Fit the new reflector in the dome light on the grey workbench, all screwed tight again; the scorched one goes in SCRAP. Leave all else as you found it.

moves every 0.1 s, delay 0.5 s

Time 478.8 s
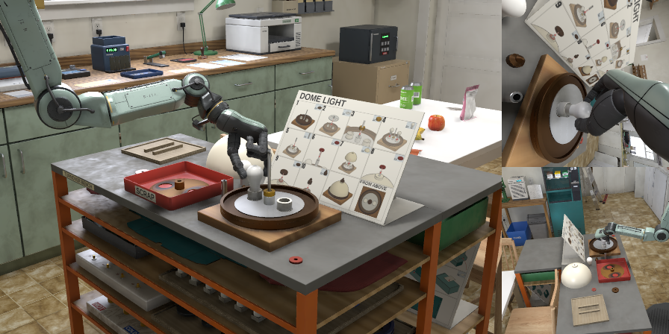C518 R502618610510579439599500516023t519528649i519585650m508554575r487552567e391570601

R501500499500509500500t501500500i500501500
Rt500499500
Ri500501500
Rt500499500i500501500
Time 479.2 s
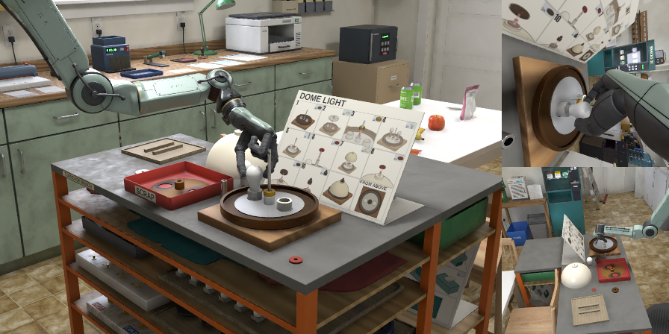C518 R502618610478579443593500464023t520528649i520585650m508554575r487552567e409560611

Rt500498500i500501500
Rt500494500i500505500m500500501r500499501
R500500500t500493500i500506500m500499507r500498506
Rr500496508
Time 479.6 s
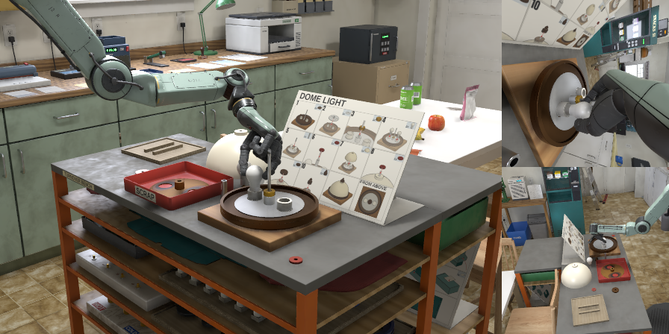C518 R502618609473579445590500457026t520526649i520587650m508554575r487552567e413558613

Ri500502500m500500507r500497508
Rm500500507r500499506
Rm500500507r500500504
Rr500500503
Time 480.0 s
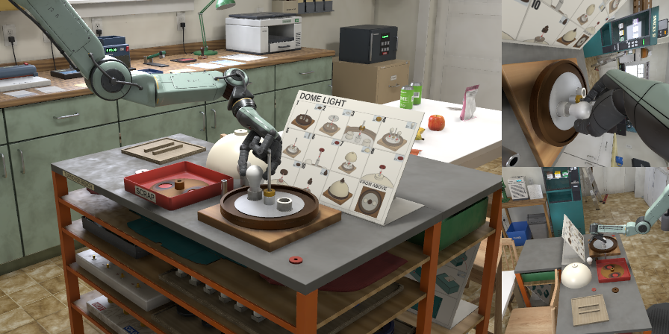C518 R502618609473579445590500457032t520521649i520592650m508553577r487551569e413558613

Rt500501500
hold
hold
R499500501500487500500
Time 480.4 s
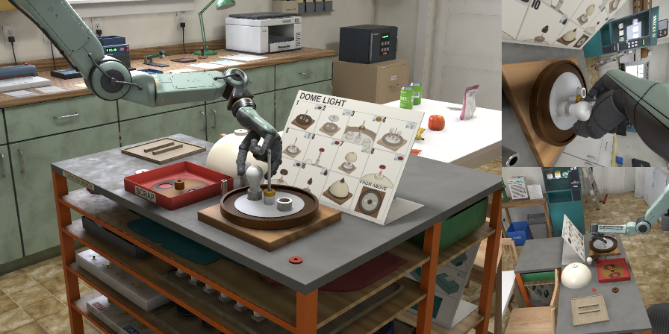C518 R502618609474579445590500457036t520518649i519593650m508553586r487548577e413558613

R498500501500474500500t500499500
R495501500500469500500t500498500i500502500
R494500500500468500500
R494500499500467499500i500501500
R496501499500467499500
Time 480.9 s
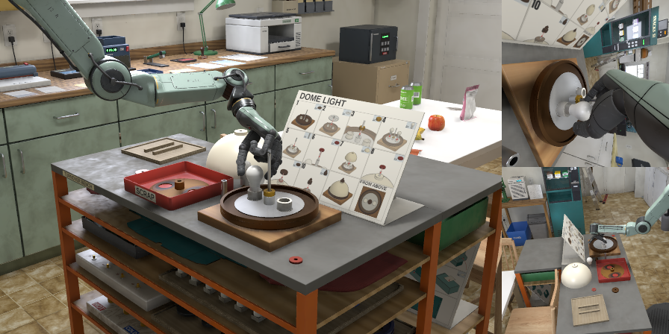C518 R503618610475579444592500460035t520519649i519594650m508553589r487548579e409560611

R496501498500470500500
R496500498500473500500
R497500498501475499500
R498500498501477499500
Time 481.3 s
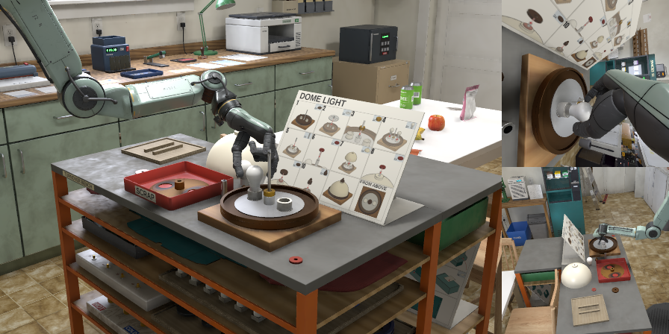C518 R502618610507579439599501513037t519518649i519595650m508553589r487548579e391570601

R498500498500479500500
R498500498500480500500
R498500497501480500500
R498500497501480500500
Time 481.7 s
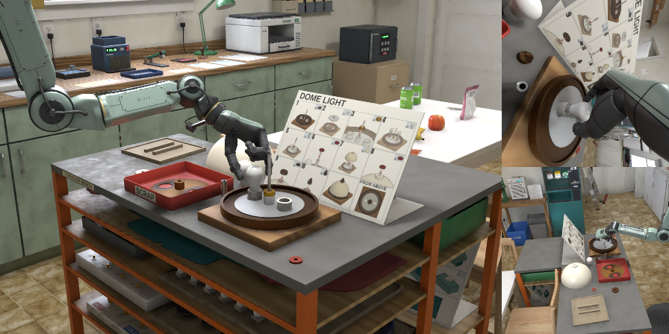C518 R501618610532579448585501553037t519517649i520595650m508553589r487548579e378573593

R499500497500480500500
R499501497500479500500
R499501497500478501500
R499500497500477501500t500502500i500498500
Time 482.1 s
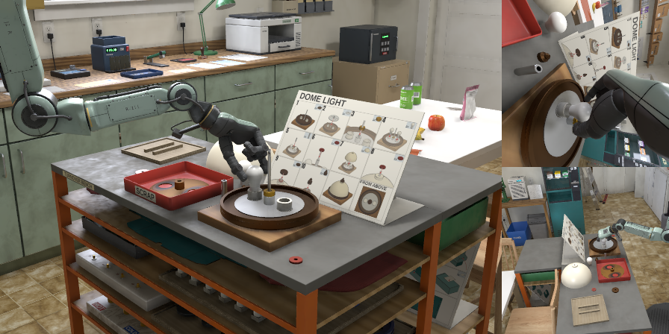C518 R501618610546579459567501575037t519517649i520595650m508553589r487548579e374574590

R500500497500475501500t500504500i500496500
R500501496500472501500t500501500i500499500
R500501495500470501500t500504500i500497500
R501501495500469501500t500506500i500494500
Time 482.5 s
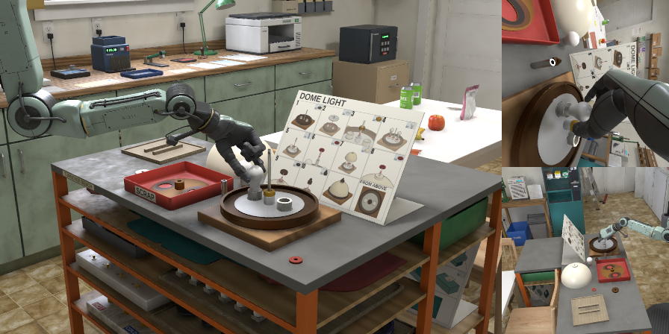C518 R501618609557579476539500592037t520517649i520595650m508553589r487548579e375574588

R501500496501477501500t500510500i500490500
Rt500506500i500496500
Rt500504499i500495499
Rt500507498i501491498m500500497r500500497
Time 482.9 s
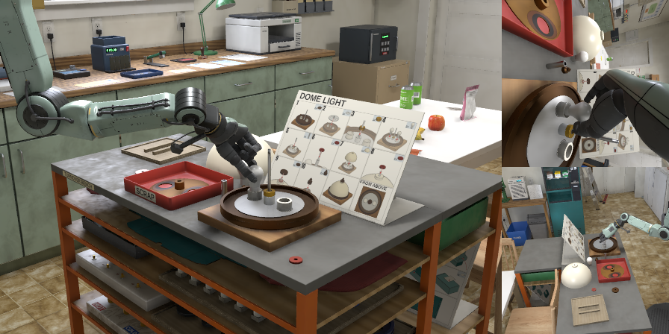C518 R501618609562578500500501600034t519520649i520593650m508553589r487548579e386572585

R499500502499509501500t501511497i502487497m500500496r500500496
R500501504499522501500t501512498
R499501504500529500500t502513498i502488498m500500496r500500496
R499501504500531499500m500500496
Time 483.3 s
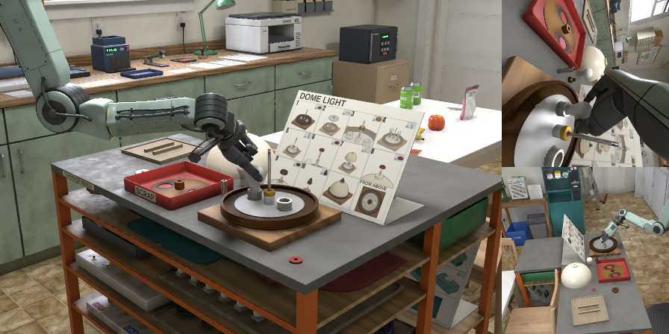C518 R501618608560578517474499596025t519526649i520587650m508553589r487548579e394570583

R500501504500529499500r500500497
R500501504500526500500m500500496r500501497
R500501503500524500500
R501501503499522499500m500500496r500501497
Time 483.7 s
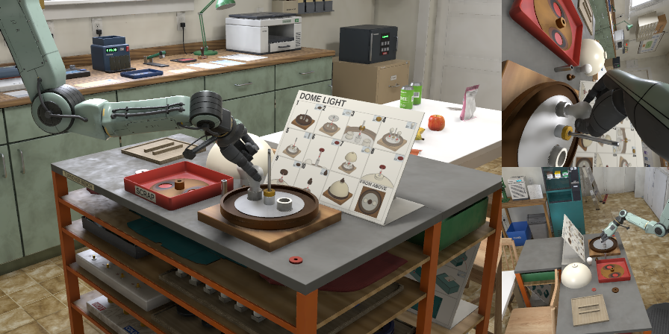C518 R501618609561579503495500600023t519527648i520584649m508553585r487548576e385572586

R501501503499521499500
R501501503500520500500m500501497r500501497
R501501503500520500500
R502501503500520500500
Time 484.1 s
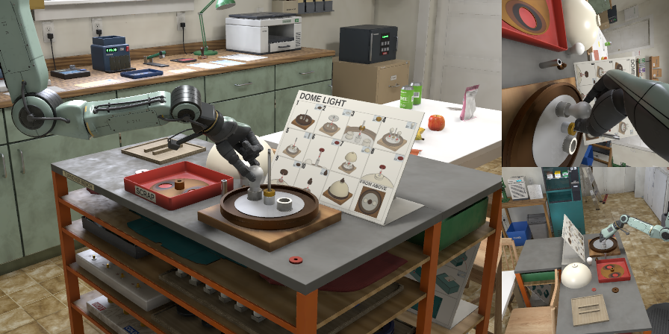C518 R501618609556580478537500593023t519527648i520584650m508553581r487549572e375574588

R502501502500520500500r500502499
R502501502499522500500
R503501502499523500500
R503501502499525500500
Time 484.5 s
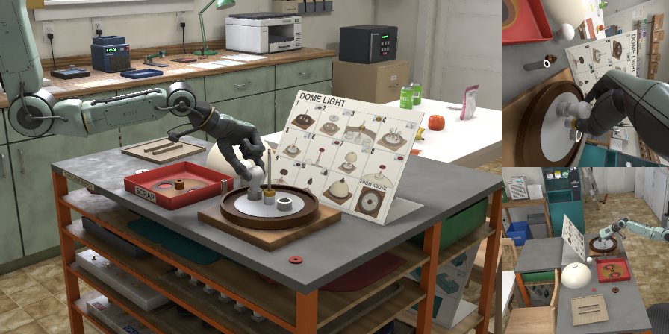C518 R501618609546579461564500577023t519527648i520584650m508553577r487550568e374574590

R503501502500528500500
R504501502500530500500
R505501501499532500500
R505501501499532500500
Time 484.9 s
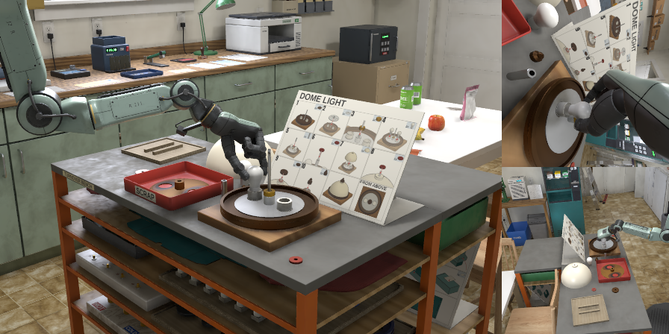C518 R502618609532579448585500552023t519527649i520584650m508554576r487552567e380573593

R505501500500532500500
R504500500500529501500t503509499i501492499
R503500500500518501500t501503500i500498500
R502500500500507500500t500499500i500501500
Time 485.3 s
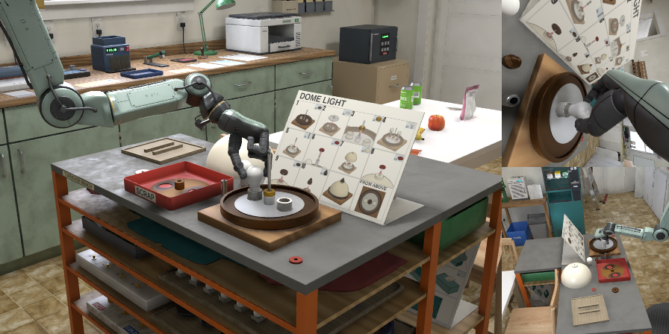C518 R502618609507579439599500511023t519527649i520584650m508554576r487552567e393569602

hold
Rt501500500
Rt501500500i500501500
Rt501497500i500504500
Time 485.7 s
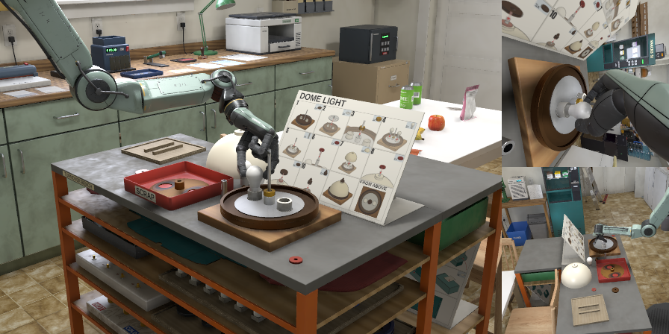C518 R503618609479579442594500466024t518526649i520584650m508554576r487552567e409561611

Rt501493500i500508500m500499504r500498504
Rt501493500i500506500m500500507r500498506
Rt501496500m500500507r500499506
R499500500500497500500i500501500m500500507r500499507
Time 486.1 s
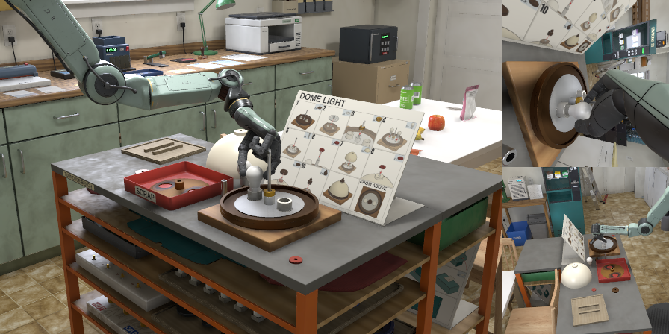C518 R503618610479579443594500465027t518524649i520586650m508554576r487552567e409560611

R497501501500485500500t500501500m500499506r500499506
R495501501500474500500t500499500i500502500m500499505r500498505
R494499500500470500500r500499503
R495499499500468500500
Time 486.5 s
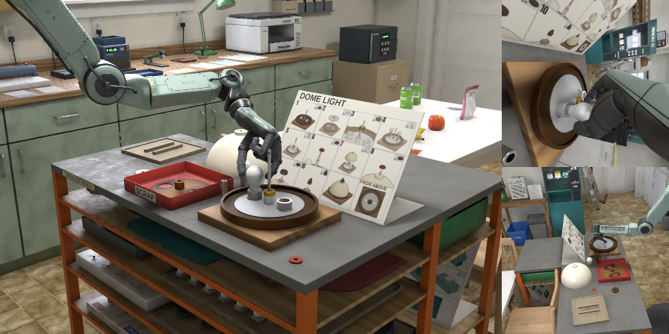C518 R503618610478579443594500465036t519518649i520593650m508554582r487550572e409560611

R496501499500468500500m500500501
R496501499500469499500
R497500499500472499500
R497500498500474500500
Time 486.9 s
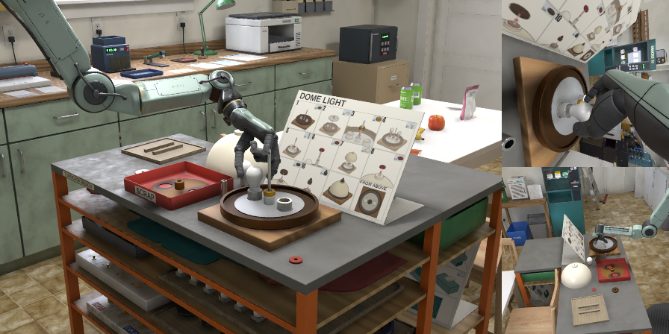C518 R502618610498579439600501497037t519518649i520594650m508552589r487548579e396568604

R497500497501476500500
R498500497501478499500
R498500498501480499500
R498500498500480500500
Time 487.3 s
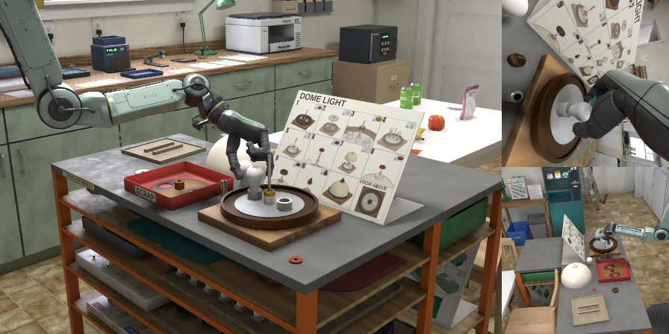C518 R502618610526579444590501543037t520517649i520595650m508552590r487548579e381573594

R499500498500480500500
R499500497501481500500
R499500497500480500500
R499501497500479501500
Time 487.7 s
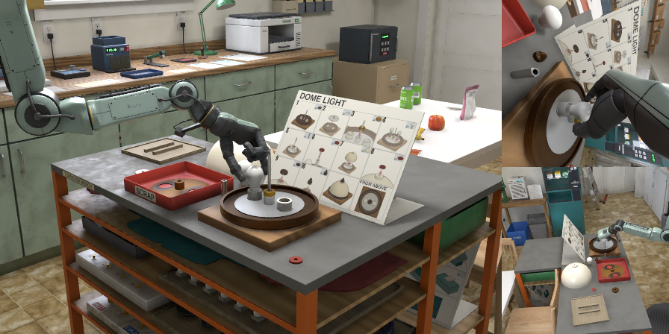C518 R501618610542579455573500568037t519517649i520595650m508552590r487548579e374574590

R499501497500478501500
R500500496500476500500t500501500i500499500
R500500496500473501500t500506500i500495500m500500499r500500499
R500500496500471501500t500503500i500497500m499500500r500500501
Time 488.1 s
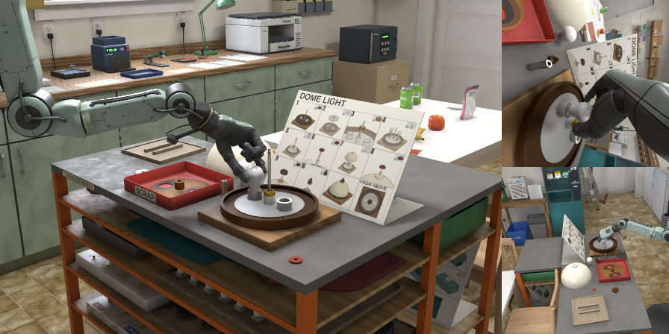C518 R501618609554579470549500587037t519517649i520595650m508552590r487548579e374574588

R501501495500470501500t500505500i500495500
R501500496500474501500t500507500i500494500m500500501r500500501
R501500498500486501500t500510500i500490500
Rt500501500i500498500
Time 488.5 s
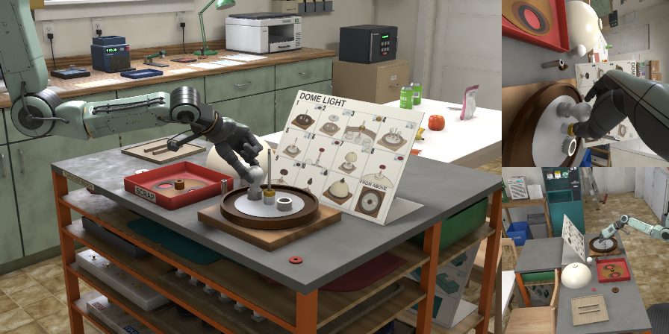C518 R501618609562578494509500600036t519518649i520593650m508552589r487548579e381573586

R499500500t500504499i500495499m500500498r500500498
R499500501500505501500t501509498i501491498m500499496r500500496
R500501503500517501500t501512497i501488497
R500501504500527501500m500500496r500500496
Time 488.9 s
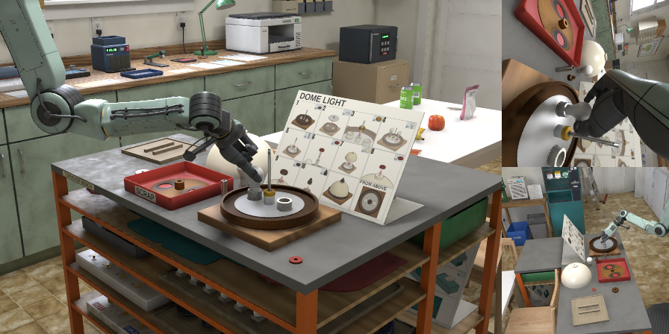C518 R501618608560578516474500597025t519525649i520586650m508552590r487548580e393570583

R499501504500530500500t502513498i502488498m500500496r500500497
R500501504500530499500m500500496r500500497
R500501504499527499500m500500496r500500497
R501501503499524500500
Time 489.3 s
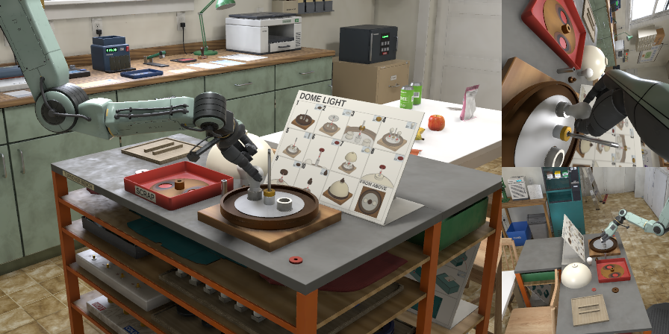C518 R501618608560579512481500598023t519527649i520584650m508552587r487548577e389571584

R501501503500522500500m500500496r500501497
R501501503500521499500
R501501503500521499500m500501497r500501497
R501501502500521500500
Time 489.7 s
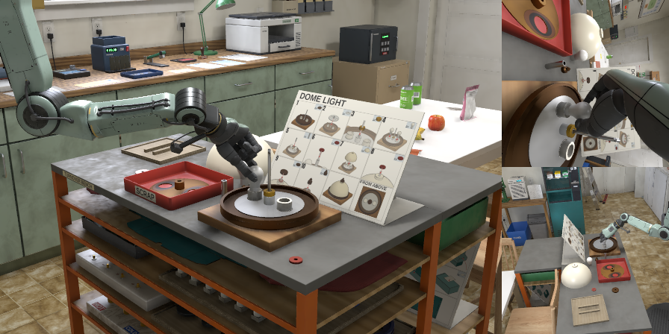C518 R501618609559579485525500597022t518527648i520584650m508552582r487548574e377573588

R502501502499520500500m500501498r500501498
R502501502499520500500
R502501502500521500500
R502501502500522500500m500501499r499502499
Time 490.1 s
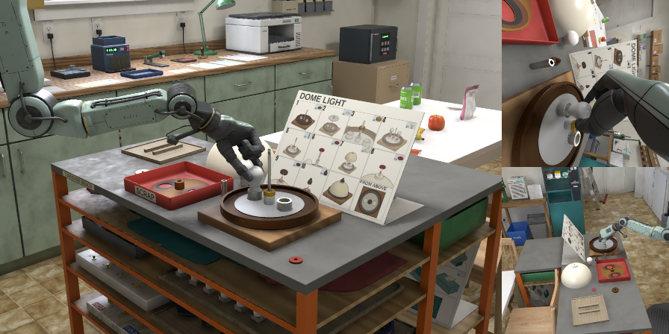C518 R501618609551579466556500583022t519527649i520584650m508552578r487549570e374574589

R503501502499523500500
R504502502499526500500
R504502501500530500500
R504501501500531500500
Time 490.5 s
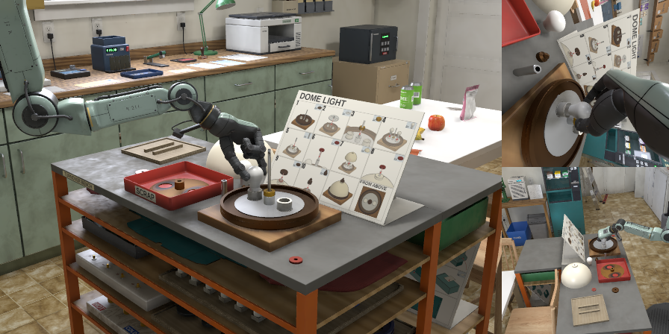C518 R501618610537579452579500562022t519527649i520584650m508553576r487550568e377573592

R505501500499532501500
R505501500499532501500
R504501499500531501500t503511498i501490498
R503501499500522501500t501505499i500495499
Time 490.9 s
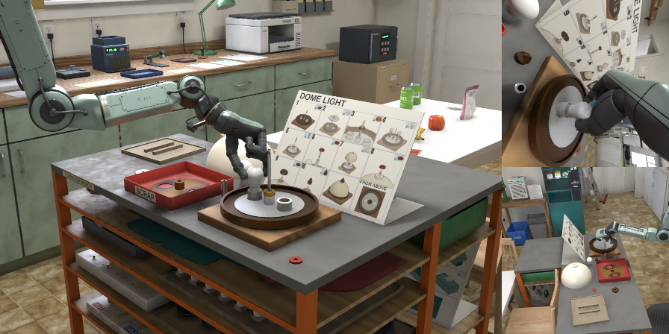C518 R502618610517579441596500528023t518527649i520584650m508554575r486552567e387571598

R501501500500511501500t500499500i500501500
R500500500
Ri500501500
Rt500499500i500501500
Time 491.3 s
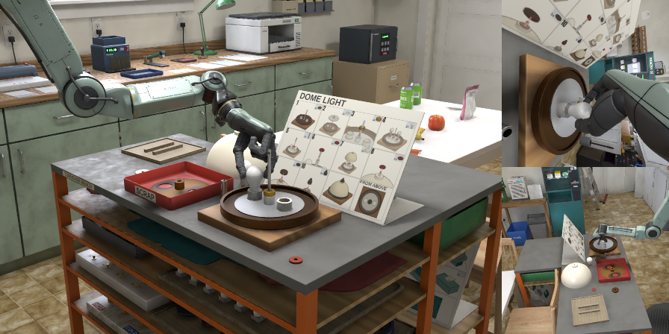C518 R503618610484579441596500474023t518527649i520584650m508554575r486552567e405563609

Rt500498500i500502500
Rt501494500i500506500m500499502r500499502
Rt501494500i500507500m500499507r501497506
Rr501497508
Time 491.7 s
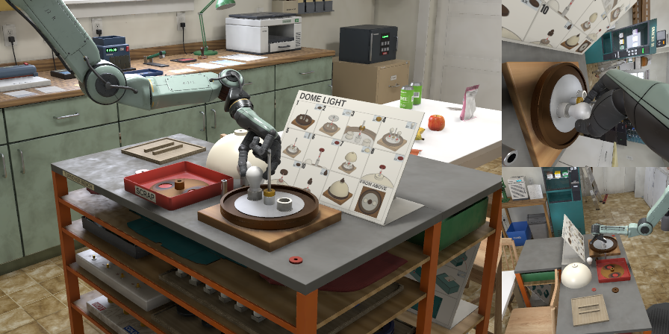C518 R503618610478579443594500465026t518525649i520585650m508554575r486552567e410560611

Rt501498500m500500507r501497508
Rm500500507r500499506
R499501500500490500500m500500507r500500504
R497501501500477500500
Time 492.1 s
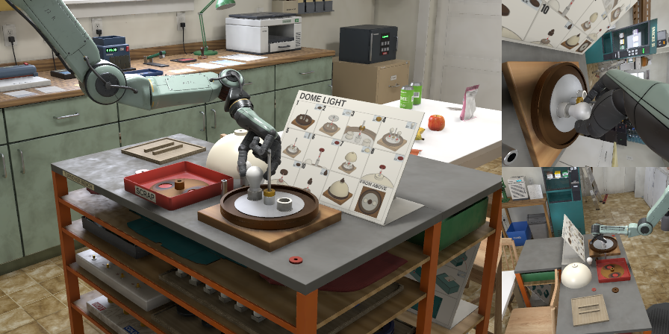C518 R503618610478579443594500465031t518522649i520589650m508553576r486552568e410560611

R494500500500470499500t500498500i500502500r500500502
R494499499500468499500
R495500499500469500500t500499500
R496501499500469500500
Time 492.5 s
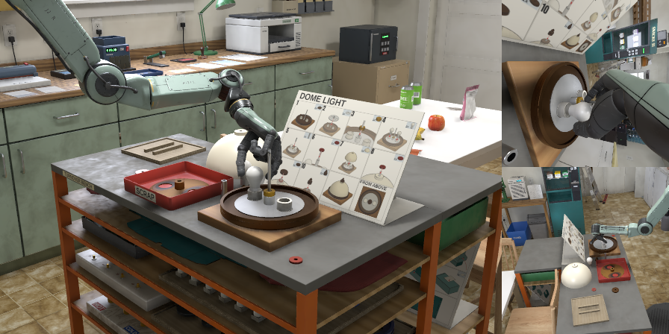C518 R503619610481579441596501471035t519519649i520593650m508553587r487548578e407562610

R497501499500470499500
R497500498500473499500
R497499498501476500500
R498499498501478500500
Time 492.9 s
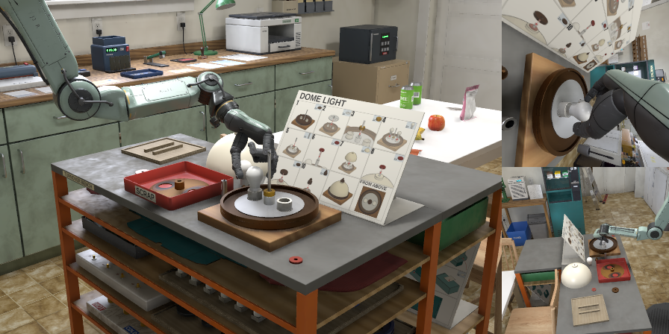C518 R502619610510579439599501517038t519517649i520595650m508553589r487548580e389570600

R498500497500479500500
R499500497500480500500
R499501498501480500500
R499500498501480500500
